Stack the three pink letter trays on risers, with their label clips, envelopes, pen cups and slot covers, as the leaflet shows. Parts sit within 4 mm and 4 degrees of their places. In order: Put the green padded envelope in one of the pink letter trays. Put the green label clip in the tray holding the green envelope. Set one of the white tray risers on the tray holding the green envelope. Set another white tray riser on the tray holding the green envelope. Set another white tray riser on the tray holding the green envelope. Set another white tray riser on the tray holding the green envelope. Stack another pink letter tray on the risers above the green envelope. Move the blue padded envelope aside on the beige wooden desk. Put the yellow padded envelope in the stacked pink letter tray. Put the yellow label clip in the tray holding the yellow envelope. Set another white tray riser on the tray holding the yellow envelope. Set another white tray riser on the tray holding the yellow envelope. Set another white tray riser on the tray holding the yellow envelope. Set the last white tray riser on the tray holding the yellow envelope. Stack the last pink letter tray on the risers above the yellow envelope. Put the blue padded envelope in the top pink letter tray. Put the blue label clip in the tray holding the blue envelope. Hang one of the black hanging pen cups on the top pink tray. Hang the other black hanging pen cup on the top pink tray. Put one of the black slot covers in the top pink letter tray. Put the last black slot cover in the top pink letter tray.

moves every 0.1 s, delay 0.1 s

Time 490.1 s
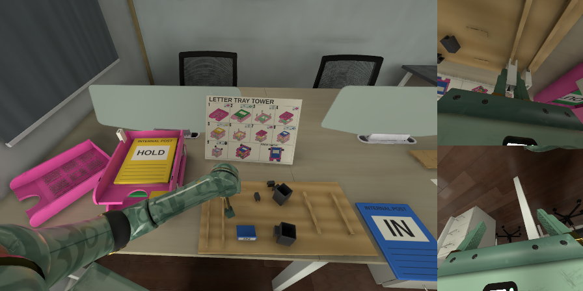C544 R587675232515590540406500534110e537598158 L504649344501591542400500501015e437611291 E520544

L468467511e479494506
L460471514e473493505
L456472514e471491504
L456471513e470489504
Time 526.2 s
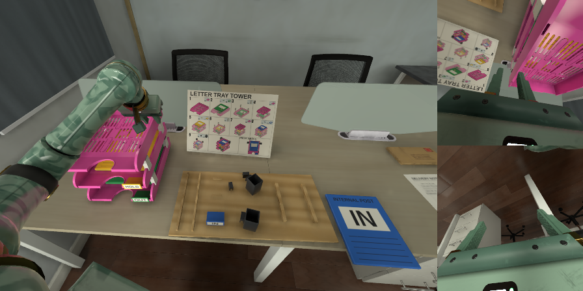C544 R587675232515590540406500534110e534598159 L443595376498587549400499496030e398582305 E520544

B497451506
B497448507
B496447506
B496445506
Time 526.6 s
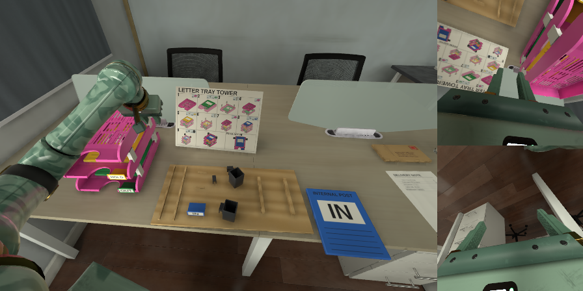C544 R587675232515591540406500534110e534598159 L443595376497587549400499496030e397582305 E520544

B497443507
B497442507
B496442507
B496441507
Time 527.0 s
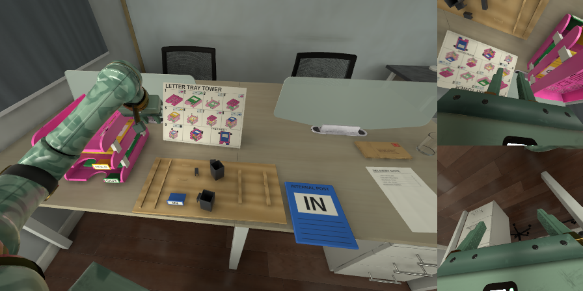C544 R587675232515591540406500534110e534598159 L443595376497587549400499496030e397582305 E520544

B496440507
B496441507
B497442507
B497442507
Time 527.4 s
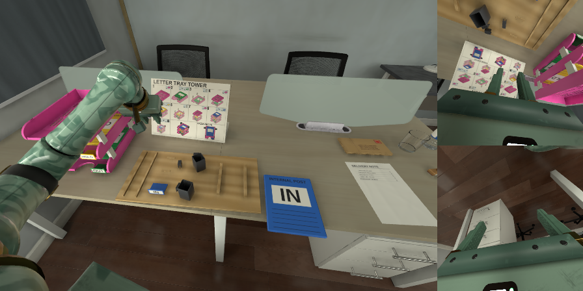C544 R587675232514591540406500534110e533598159 L443595376497587549400499496030e397582305 E520544

B496443507
B496444507
B497446507
B497448506
